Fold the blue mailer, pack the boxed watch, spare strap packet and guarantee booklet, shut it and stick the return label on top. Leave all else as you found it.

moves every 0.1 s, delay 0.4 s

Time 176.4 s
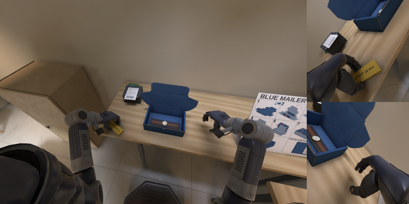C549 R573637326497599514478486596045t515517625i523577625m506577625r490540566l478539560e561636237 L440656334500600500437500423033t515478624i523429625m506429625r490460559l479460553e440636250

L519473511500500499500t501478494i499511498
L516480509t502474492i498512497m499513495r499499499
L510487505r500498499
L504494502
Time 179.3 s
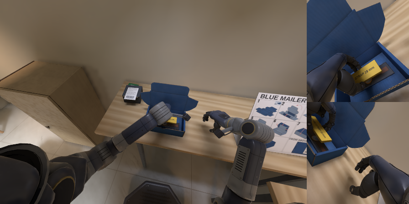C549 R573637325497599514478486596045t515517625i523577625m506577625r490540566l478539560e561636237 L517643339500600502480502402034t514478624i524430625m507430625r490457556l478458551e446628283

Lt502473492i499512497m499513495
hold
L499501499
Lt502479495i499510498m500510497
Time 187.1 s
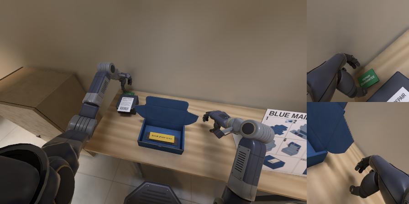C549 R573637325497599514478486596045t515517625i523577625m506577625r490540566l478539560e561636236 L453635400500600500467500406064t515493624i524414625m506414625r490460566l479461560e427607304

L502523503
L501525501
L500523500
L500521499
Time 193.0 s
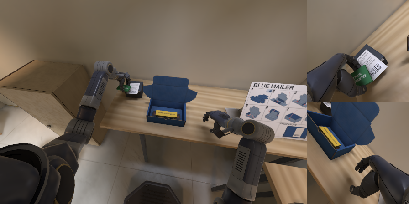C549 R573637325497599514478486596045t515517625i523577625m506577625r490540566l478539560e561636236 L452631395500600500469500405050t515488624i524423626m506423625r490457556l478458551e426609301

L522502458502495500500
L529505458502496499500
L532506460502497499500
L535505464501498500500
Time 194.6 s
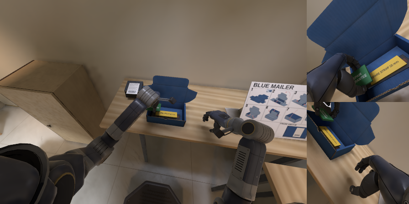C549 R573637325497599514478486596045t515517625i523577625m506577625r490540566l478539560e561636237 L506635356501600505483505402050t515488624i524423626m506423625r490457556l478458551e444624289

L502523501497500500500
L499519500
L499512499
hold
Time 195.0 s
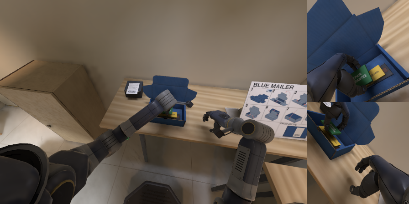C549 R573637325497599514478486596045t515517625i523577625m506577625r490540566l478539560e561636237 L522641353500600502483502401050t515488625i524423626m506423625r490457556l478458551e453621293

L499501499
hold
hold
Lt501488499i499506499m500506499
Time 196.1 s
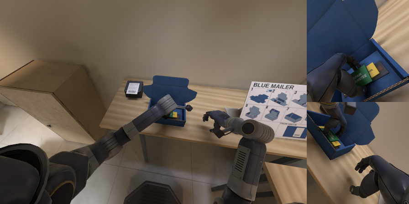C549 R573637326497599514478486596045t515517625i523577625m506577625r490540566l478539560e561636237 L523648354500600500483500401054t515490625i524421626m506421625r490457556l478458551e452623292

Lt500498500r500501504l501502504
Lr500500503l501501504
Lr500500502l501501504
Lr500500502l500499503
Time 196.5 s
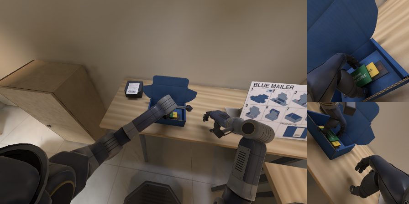C549 R573637325497599514478486596045t515517625i523577625m506577625r490540566l478539560e561636237 L522648354500600500483500401065t515494625i524414626m506415625r490460559l478460554e452623291

Lr500500502l500500502
Lr500500502l500500501
Lr500500502
L499499499r500500502
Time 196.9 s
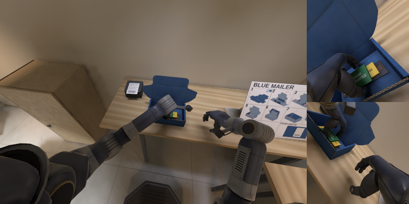C549 R573637325497599514478486596045t515517625i523577625m506577625r490540566l478539560e561636237 L522648354500600500483500401064t515493625i524414626m506414625r490460563l479461559e452623291

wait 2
L499494499
L499487499
L499477498
L499471497
L500475498
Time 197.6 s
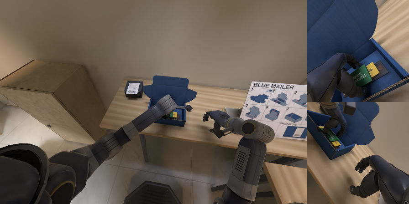C549 R573637325497599514478486596045t515517625i523577625m506577625r490540566l478539560e561636237 L522647354500600500483500401064t515493625i524414626m506414625r490460566l479461559e452622292

L500483498t500497500i500502500m500502500
L500492495500501500500t500495500i500501500m500503500r500500499
Rt500499500i500501500m500501500 L502498492501503500500t500498500i500501500m500503500r499500500
R499496502501498502500 L503500490502503500500t500497500i500503500m500503500r499500500
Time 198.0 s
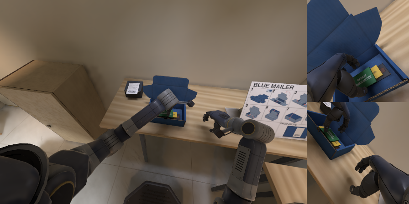C549 R573637325497599514478486596045t515517625i523577625m506577625r490540566l478539560e561636237 L522637353500600500483500401064t515493625i524414626m506414625r490460566l479461559e454620295

R498492506503497504500t500497500i500503500m500504500 L504500489502503499500t500496500m500505500r500500501
R497487512505495506500i500503500m500503500 L505501488502504499500i500504500
R495483516507492508500t500496500i500503500m500503500 L504501488502504499500t500496500i500504500m500505500e496502497
R495481517508491509500t500496500i500504500m500503500 L504501489502503500500t500496500i500504500
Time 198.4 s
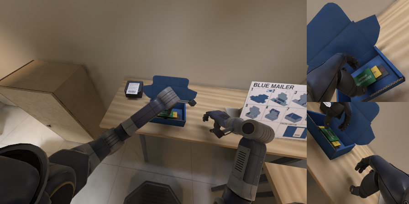C549 R573637326495599514477485596046t515516625i524578625m506577625r490540566l478539560e561636237 L523635350500600502480502402058t515489625i524416626m506417626r490460566l478461560e454620295

R495481518508491510500m500503500 L504500489502503500500t500496500i500505500m500505500
R495480518508491510500t500495500i500504500m500505500 L504500488501504499500t500496500i500506500
R496480518508491509500i500503500 L504500488502504499500t500496500i500506500m500505500
R496480520508492510500t500495500i500504500m500504500 L504501488502504499500t500496500i500506500m500504500
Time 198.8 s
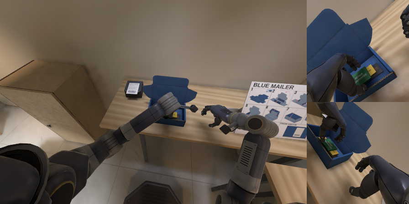C549 R570630333482596522469473591053t515512625i524581625m506581626r490540566l478539560e566634243 L525635346501600505475505403048t515484625i524421626m506423626r490460566l478461560e452622293

R496479522508491510500t500496500i500504500m500504500 L504501488502504499500t500496500i500506500m500505500
R498478523508491510500t500496500i500504500m500504500 L503502489502503500500t500495500
R499477525508491511500t500496500i500504500m500504500 L503504490501503500500t500495500i500504500m500504500
R500476527509490511500i500503500 L502511493t500498499i500503499m500501499
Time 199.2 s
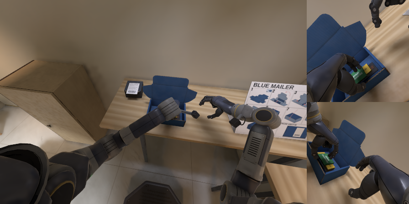C549 R568621342465589529462458582063t515508625i524585625m507586625r490540566l478539560e572631250 L528636341503600508469508405037t515480625i524428626m506429626r490460566l478461560e452624290

R500476528509490510500t500497500i500503500m500503500 L501517496501501500500t500493498i500506498m500505498r500500498l500500499
R500477527508491510500 L500520498t499497500i500502500m500502500r500500499l501500500
R500479524507492509500t500498500i500502500m500502500 L499519499t500494499i500503500m500503500
R500484517506495507500 L498512499t500501501i500500501m500501501r500500501l500500501
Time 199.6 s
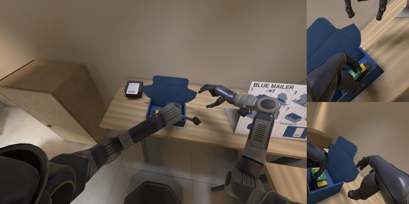C549 R567610354446578533459442570072t515503625i524590625m507591626r490540566l478539560e579625261 L529639337503600509465510407027t516475625i524433626m506433625r490460566l478461560e451626287

R499490510504497504500 L499505499t500497500i500502500m500502500
R499495504 Lt501485496i499508498m500507498r500500498l500499498
Lt500498500i500502500m500501500r500500499l501500500
R499499499 Lt501490497i499506498m500505498r500500498l501500498
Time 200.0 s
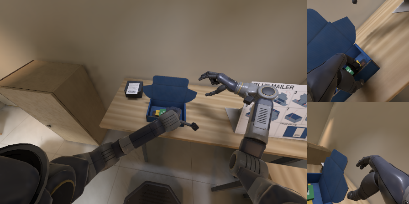C549 R567602364433567533459430559076t515501625i524593625m507593626r490540566l478539560e582618270 L529646337503599510465510407019t515470624i524437625m506436625r490460566l479461559e450628283

Lt499508502i501500501m500501501r500500501l500500501
Li500502501m500503501l500500501
Li501501501
L499500499i500504500m500504501r500500501
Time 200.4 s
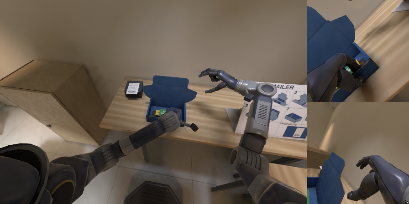C549 R567600366431564533460428556077t515500625i524593625m507593625r490540566l478539560e583615273 L529647337503599510465510407008t516463623i523441625m506440624r490460565l479461559e449628282

Li500505500m500505500
Li500505500m500505500
Lt500499500i500501499m500501499
Lt501489498i499504498m500503498r500500499l500500499
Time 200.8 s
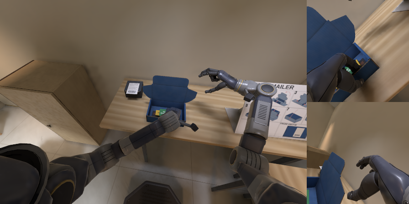C549 R567600366431564533460428557077t515500625i524593625m507593625r490540566l478539560e582615273 L529647337503599510465510407011t515469624i524444625m506443625r490460566l479461560e449628282

Lt503476492i497510496m499510495r500500497l500500497
Lt504465484i496516492m499515491l501500497
Lt504468483i496518491m499514491r500500497
Li495518491m499514492r500500497l501499497
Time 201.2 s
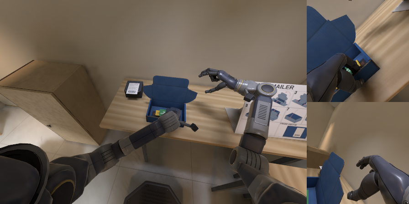C549 R567600366431565533460428557077t515500625i524593625m507593625r490540566l478539560e582615273 L529647337503599510465510407008t515469624i524447625m506447625r490460566l479461560e449628282

hold
Li496519491r500500497
Lt503469484r500500497l500500498
hold
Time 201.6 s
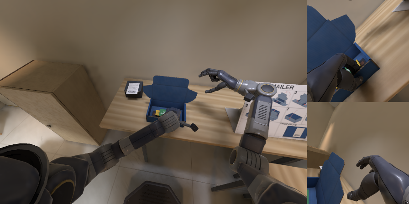C549 R567600366431565533460428557077t515500625i524593625m507593625r490540566l478539560e582615273 L529647337503599510465510407000t516461622i522448625m506451623r490460562l479461556e449628282

Lr500499497l500500498
hold
hold
Lr499499499l500499499
hold
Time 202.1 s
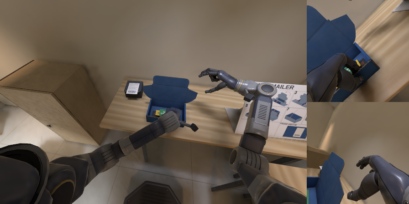C549 R567600366431565533460428557077t515500625i524593625m507593625r490540566l478539560e582615273 L529647337503599510465510407000t516462623i524449625m507451623r490460558l479460553e449628282

hold
R493500499 Lr500498499l500499499
R487502500
R478505502
R470507503
R466508504
R467507503501500500500t500501500i500499500m500499500
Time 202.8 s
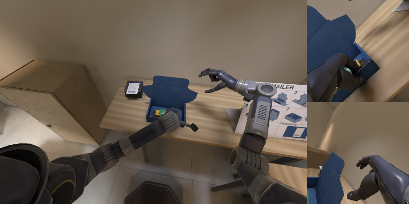C549 R566600366431564533460428557077t515500625i524593625m507593625r490540566l478539560e582616273 L529647337503599510465510407000t516462623i524449625m507451623r490458556l478459551e449628282

R473506502504499500500t501503500i500498500m500498500r500500499l501500499
R480505501507497499500t500501500i500497500m500497500l501500500
R489503500511495498500t500499500i500499500m500499500
R495501498514494497500t500508500i500495500m500495499r500500499l500500499
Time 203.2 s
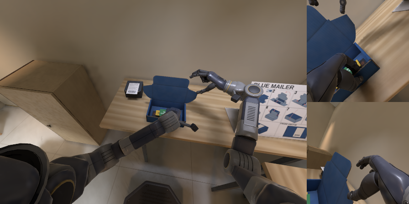C549 R552604368431565533460428557077t515500625i524593625m507593625r490540566l478539560e575620272 L529647337503599510465510407000t516462623i524449625m507451623r490457556l478458551e449628282

R498500495516494496500t500501500i500498500m500498500r500500501l500500501
R499500493517496496500t500502500i500501500
R498500492517497496500t498504500i500497500m500497500r499500500l500500501
R498500491518497496500t497516500i500491500m500492499r500500497l500500498
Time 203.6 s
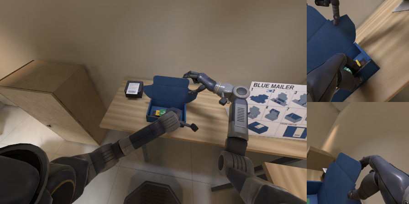C549 R545606369431562537456423547074t515502625i524591625m507591626r490540566l479539559e573621272 L530647337503599510465510407000t516462623i524449625m507451623r490457556l478458551e450628282

R498501492519497496500t497526498i500485500m499487498
R498502492519498495500t496526498i500486500r500500497l501500497
R498503492518497495500t494519497i500487499m500492499r500500497l501501497e501502496 Lt501470484
R498504492518497495500i501488499m500494500l501500498
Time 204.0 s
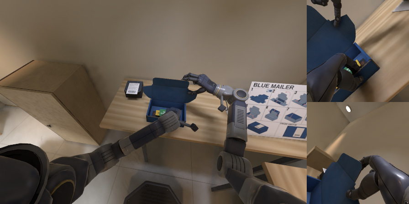C549 R545606367432555548448417521070t520503625i523590625m507587625r490540566l479539560e571622270 L530647337503599510465511407000t516462623i524448625m507451623r490457556l478458551e449628282

R498506493519497495500t494503499i501494500m500499501r500500499l501500500
R498506493519497495500t494495500i501500500m500505501r500500502l500500502
R497509493518497494500t494484501i501508501m500513502r500501504l500500502
R497513494517497493500t493488501i502502500m500506501
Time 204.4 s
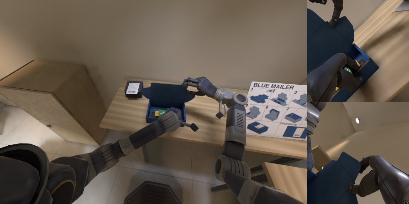C549 R544607364434545559442419497039t522522624i522579625m506574623r490540562l479540556e571624268 L530647337503599510465511407000t517462623i524448625m507452623r490457556l478458551e450628282

R498517496514497493500t492480501i502507500m500507500r500500502l500500502
R498519497511498493500t491482501i503502500m500501500
R497522499506500493500t490480500
R497523501502502494500t490483499
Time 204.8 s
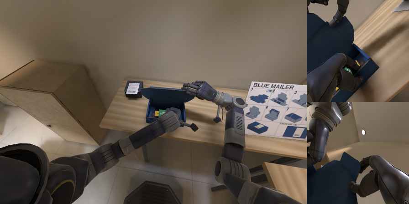C549 R544608361434534567437426477039t521525623i522579625m506578625r490540564l479539557e570625267 L529647337503599510465511407000t517462623i524448625m507452623r490457556l478458551e449628282

R498517502t492486499i503496500
R499509501499501498500t498495500i502498500m500499500
Rt503509500i500496500m500496499r500500499l500500499
R500501500500500499500t504512500r500500498l500500498
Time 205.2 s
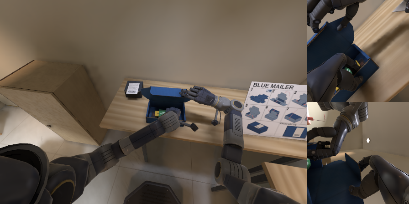C549 R544616360437529572431437464059t515511624i522587625m506583625r490540566l479539559e569626266 L529647337503599510465511407000t517462623i524448625m507452623r490457556l478458551e450628282

R499494498501497500500
R499486496501496501500i500495500r500500498
R500482496498498503500t501500500i500496500m500501500r500500499
R500482497494500505500t500495501i500498501m500504501r500500501l500500501
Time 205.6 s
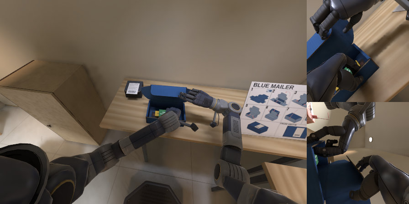C549 R544619360438530573429438465060t513509624i524587625m506582625r490540565l479539559e569626265 L530647337503599510465511407000t517462623i524448625m507452623r490457556l478458551e450628282

R499485498489502507500t500491501i500501501m500507501r500500502l500500502
R499488499487504507500t500493500i500499500m500504500
R499491500489504506500t500494500i500501500m500504500r500500502 Lt500470485i494519490m498512492
R499493500493502504500
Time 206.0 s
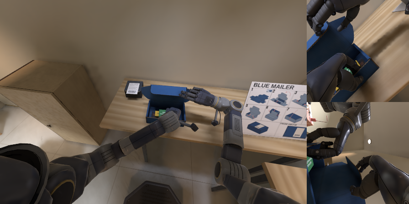C549 R544613359435529570433435464051t515516624i523586625m506580624r490540563l479539557e570625266 L529647337503599510465510407000t517462623i524448625m507452623r490457556l478458551e450628282

R499496499496501502500
hold
hold
hold
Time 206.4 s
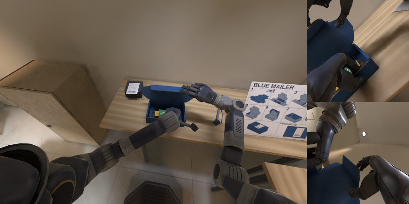C549 R544609359435535567438424479063t515508625i523587626m506586625r490540566l478539559e568626265 L529647337503599510465510407000t516462623i524448625m506452623r490457556l478458551e450628282

Ri501500499
R503499498 Lt499484494i497510496m499506497
R510498497 Lt500499500i500501500m500501500
R521496496 Lt500501500i500498500m500499500
R533494493 Lt500502500i500497500m501497500
R535494493498501502500t500501500i499497501m500499500 Lt500500499i500499499m500499499
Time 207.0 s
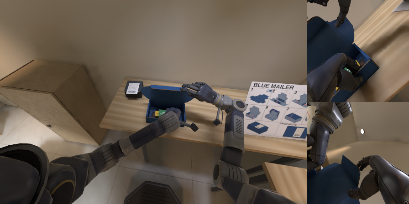C549 R544608359435536567439423481066t515506625i524587625m506587625r490540566l478539559e568627264 L529647337503599510465510407000t516462623i525449625m506452623r490457556l478458551e450628282

R529496495494502504500t501506500i499495501m500496500r500500498l501500499e513495500 Lt500501500i500499500m500498500
R519499497490502506500t500501500i499498501m500499500r499500500l501500500 L499498499t499509500i500490500m500488501r500502502l500501502
R510501500488503508500t501507500i500496500m500496500r500500499l500500499 L499496499t499511500i500489500m500487501r500501504l500501503
R505503502487504510500t500499500i500501500m501500500r500500501l500500501 L499488499t499509500i499490500m500488501r500503505l501503504
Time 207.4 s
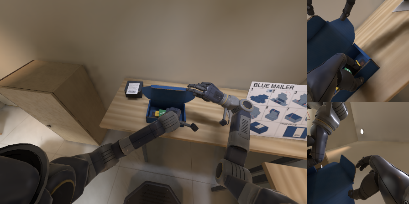C549 R555606357435535567439423482066t515506625i524587625m506587625r490540566l478539559e573625266 L530647337503599510465510407002t517465624i525446625m506450623r490457556l478458551e450628282

R504504501486504510500 L499477499500501499500t499502501i499495500m500493501r500501506l501501505
R504503501486504510500t500499500i500501500m501500500 L494473502499500497500i499497500m500495501r500500504
R505503501486505509500m500499500 L485476505498499494500t500499501r500499504l500500503
R504504501486504509500t500502500 L475483509497497490500i500498500r500500502l500501502e484505492
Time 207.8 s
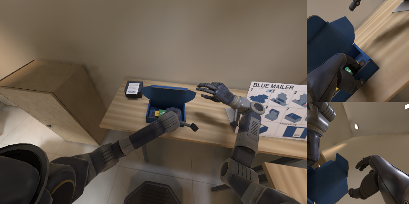C549 R563607357433539564448415497057t515511625i523583626m506584625r490540565l479539559e574625264 L529646337503599510465510407021t516473623i525437625m506439624r490458559l478459553e450628283

R504504501486504510500t500509499i500496499m499495499r500500498l500500498 L465490513497495486500r500500502l500500502e479510480
R504503502486504510500t500502500i500499500m499498500r499500500l500499500 L460494516496494484500t500501500m500499500r500501501l500500502
R504503502486504509500t500510499i500495500m500494499r500500498l500500499 L459495516496494483500r500501501
R505504501486504509500t500498500i500499500m500500501r500500501l500500501 L459494516496494483500i500499500m500498500
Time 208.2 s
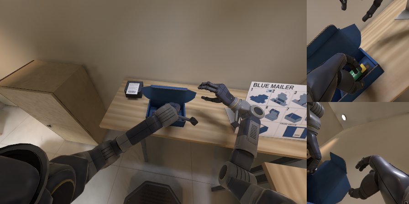C549 R565609357431542559462410519059t515510625i523584626m507584625r490540566l479539560e573627262 L525635338510599508466511406026t515474624i524433625m506433625r490459564l479461558e447628283

R505504501486504510500 L459495516496494483500t500501500
R505504502486505510500t500496500i500499500m500501500 L460496516496494483500t500501500i500498500
R505504502486505509500i500499500 L460496516496495483500
R505504501487504509500t500503500m500498500 L461496517496495483500t500501500
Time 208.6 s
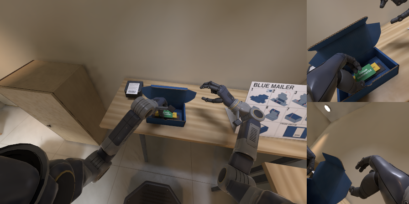C549 R567611358428544554477412541048t515517624i523581626m506579625r490540565l478539559e572628259 L509632345534594504478512403028t515475625i524432625m506432625r490460566l478461560e440633270

R505504501487504510500t500508500i500497500m500496500r500501498l501500498 L464496519496495483500
R505504501486504510500t500503500i500499500m500499500r500501500l501500500 L468495521496495483500
R505504501486504510500t500507499i500495499m500497499r500500499l500500499 L472494523496496482500
R505504501486504509500t500498500i500499500m500499500r500500501l500500501 L475494526497497482500
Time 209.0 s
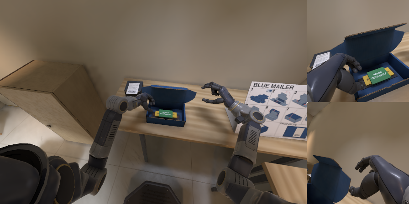C549 R570613359425544549493421561050t515514624i523579625m506579625r490540566l478539560e571629258 L492630353557582502489510401030t515476625i524430625m506430625r490460566l478461560e439634264

R504504502486504509500 L478494529498498482500
R502505502486504510500t500500501i500500501 L483493529498498482500
R501505501486504510500t500507500i500497500m500498500r500500499l500500499 L489493528497498482500
R500505501486504509500t500502500i500499500m500499500r500499500l501500500 L496494523497498484500e494492516
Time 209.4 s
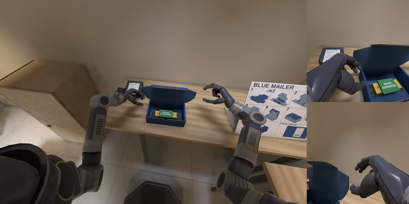C549 R572615360421542545507434574043t515519624i523577625m506577625r490541565l479539559e571630256 L481627362575566502497506400031t515476624i524430625m506430625r490460566l478461560e437633266

R499505501486504509500t500509498i500495499m500494499r500500499l500500499 L503496516498498487500
R499505501486504510500t499500500i500499500m500500501r500500501l500500501 L505498509499499492500
R499506501486504510500t500504500i500498500m500499500r500500499l500500499 L504498503
R499506501486504510500t500497501i500498501m500499501r500500501l500500501
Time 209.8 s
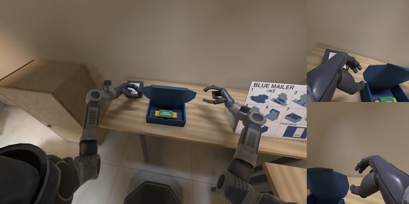C549 R573617361417539541522456587038t515522624i523575625m506575625r490540565l479539559e570630255 L474623376591540502501501400031t515476624i524430625m506430625r490460566l478461560e432629276

R498505501486504509500t500503500i500498500m500497500
R498504501489503508500t500498500i500498500
R499503501492502506500
R500502500495502503500
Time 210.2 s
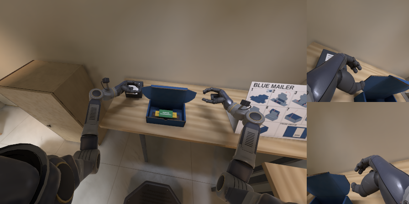C549 R572620362414535538533481592033t515525624i523573625m506573625r490540565l479539559e570630254 L475622380595531502502500400031t515476624i524430625m506430625r490460566l478461560e432628278

R500500499498501501500
R500500499
Re504499499
hold
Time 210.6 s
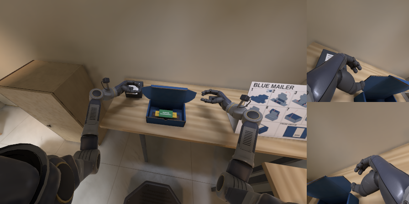C549 R572622363412531536538499593031t515524624i523570625m506571625r490540566l478539560e570630255 L476622380595531502502500400031t515476624i524430625m506430625r490460566l478461560e433628277

hold
hold
R495499500t500502500i500499500m500498500 L504499498500499499500i500501500
R489499501500499500500t501507499i500496499m500496499r500500498l501500498 L509499496t500498500i500502500m500501500
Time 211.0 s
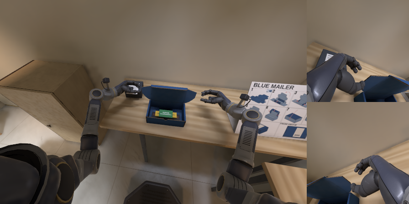C549 R572622363412531536538500592032t515523624i523570625m506571625r490540566l478539560e571630254 L476622380595531502502500400031t515476624i524430625m506430625r490460566l478461560e433628277

R484499502500498500500t500502500i500499500m500499500r499500500l501500500 L513499495500499500500t501495499i499501500m500502499l501500499
R481499504t501508498i500496499m500496498r500500498l500500498 L514500495500498501500t500497500i500502500m500503500l501500500
R480499505500499500500t499500500i500501500m500499500r500500501l500500501 L515500495500498500500t500496499i499501500m500502500
R480500504500498500500t500507498i500497499m500496499r500500499l500500499 L515499495t501490498i499505499m500504499r500499498l500500498
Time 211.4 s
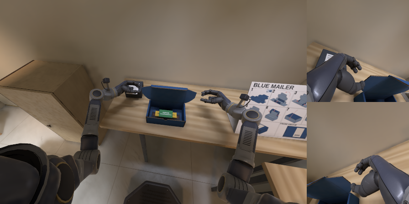C549 R571622363412531537538500592032t515523624i523570625m506570625r490540566l478539560e571630254 L476622380595531503503500400031t515476624i524430625m506430625r490460566l478461560e433629277

R485500502t500497501i500502501m500501501r500500501l500500501 L511499496500499500500t500499500i499500500m501500500r500499500l499500500
R490499501t501509498i500495499m500496499r500500499l500500499 L506499497t501491498i500504499m500504499r500500499l500500499
R494499500t500497502i500500501m500499501r500500501l500500501 L503499497t501485495i500508498m500508497r500500497l500500498
Rt500504500i500498500m500497500 Lt502481493i499510497m499510496r500500497l501499497
